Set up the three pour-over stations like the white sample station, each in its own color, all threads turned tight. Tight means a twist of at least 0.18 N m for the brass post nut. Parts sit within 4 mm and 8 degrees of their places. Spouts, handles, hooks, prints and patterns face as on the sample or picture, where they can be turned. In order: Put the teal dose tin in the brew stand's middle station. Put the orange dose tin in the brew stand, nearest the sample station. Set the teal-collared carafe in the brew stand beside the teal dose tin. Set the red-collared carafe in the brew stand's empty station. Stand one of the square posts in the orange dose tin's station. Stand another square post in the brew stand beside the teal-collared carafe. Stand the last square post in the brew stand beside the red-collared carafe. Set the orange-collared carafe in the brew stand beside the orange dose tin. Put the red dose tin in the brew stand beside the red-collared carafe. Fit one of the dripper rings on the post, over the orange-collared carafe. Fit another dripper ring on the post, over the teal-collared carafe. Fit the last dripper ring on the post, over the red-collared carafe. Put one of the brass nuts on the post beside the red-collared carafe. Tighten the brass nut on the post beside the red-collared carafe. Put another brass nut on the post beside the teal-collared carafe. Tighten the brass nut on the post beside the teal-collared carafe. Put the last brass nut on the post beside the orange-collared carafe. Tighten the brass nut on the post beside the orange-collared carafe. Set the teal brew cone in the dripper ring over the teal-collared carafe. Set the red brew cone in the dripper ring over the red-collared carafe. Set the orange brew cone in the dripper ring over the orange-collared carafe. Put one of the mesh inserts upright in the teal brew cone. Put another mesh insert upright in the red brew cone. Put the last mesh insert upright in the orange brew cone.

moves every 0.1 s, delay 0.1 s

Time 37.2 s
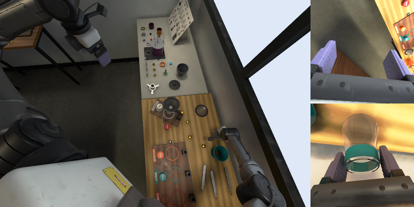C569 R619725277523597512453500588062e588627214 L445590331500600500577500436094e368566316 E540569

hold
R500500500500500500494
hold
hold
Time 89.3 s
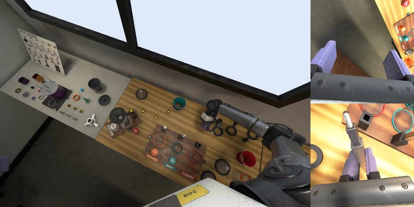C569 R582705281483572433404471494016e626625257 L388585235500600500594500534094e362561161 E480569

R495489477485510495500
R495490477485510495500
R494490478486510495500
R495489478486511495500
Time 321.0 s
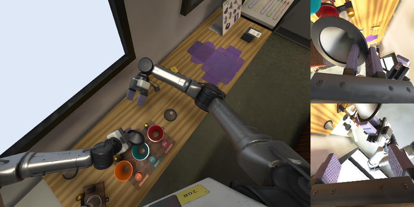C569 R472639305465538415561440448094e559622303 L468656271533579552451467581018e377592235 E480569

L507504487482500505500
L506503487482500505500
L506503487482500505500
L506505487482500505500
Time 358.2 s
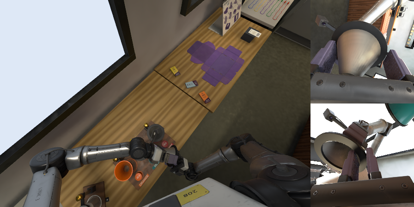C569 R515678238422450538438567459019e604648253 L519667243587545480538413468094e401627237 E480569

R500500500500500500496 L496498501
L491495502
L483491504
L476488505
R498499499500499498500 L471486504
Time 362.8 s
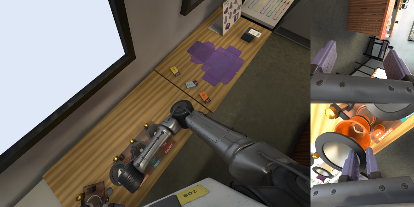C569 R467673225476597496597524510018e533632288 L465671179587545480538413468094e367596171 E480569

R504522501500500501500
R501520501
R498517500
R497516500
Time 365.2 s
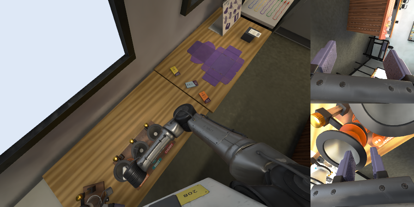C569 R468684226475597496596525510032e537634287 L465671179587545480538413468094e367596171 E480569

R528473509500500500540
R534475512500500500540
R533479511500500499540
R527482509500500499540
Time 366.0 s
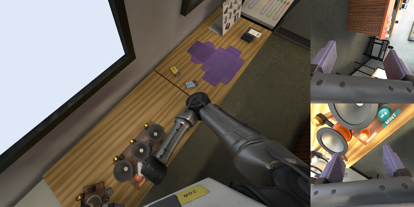C569 R487668232475597496596525510084e550628297 L465671179587545480538413468094e367596171 E480569

hold
hold
hold
hold
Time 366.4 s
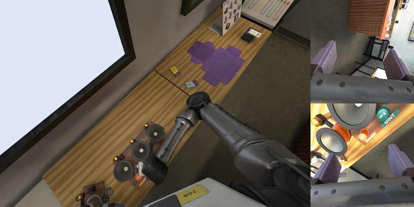C569 R487668232475597496596525510094e550628297 L465671179587545480538413468094e367596171 E480569

R500500499
hold
hold
hold
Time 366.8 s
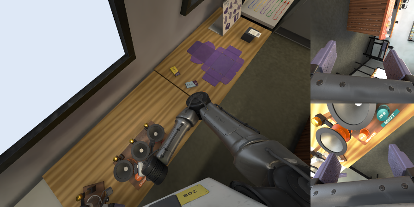C569 R487668232475597496596525510094e550628297 L465671179587545480538413468094e367596171 E480569

hold
hold
hold
hold
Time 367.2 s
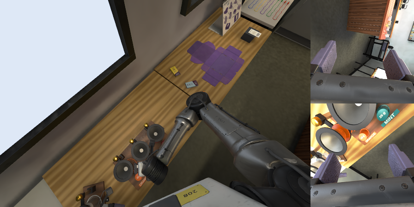C569 R487668232475597496596525510094e550628297 L465671179587545480538413468094e367596171 E480569

done
